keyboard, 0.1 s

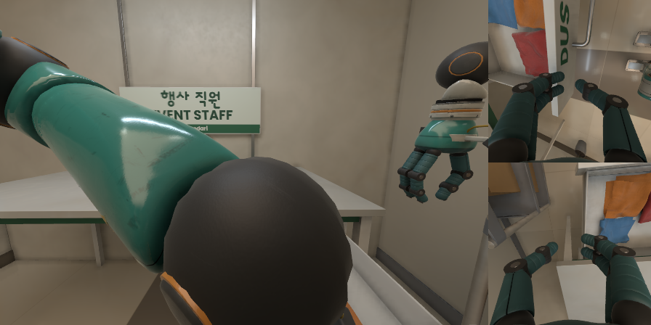R 386 113 326, 0 100 10, -100 0 1, 35, tips 0 -27 146, 12 25 147, -12 25 147. L 7 261 154, 1 93 37, 0 37 -93, 16, tips 0 17 146, 12 -16 147, -12 -16 147. Base. Head 0 9. Camera 1021, 0 15 99, 100 0 0

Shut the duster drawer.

L> f13 s1 i2
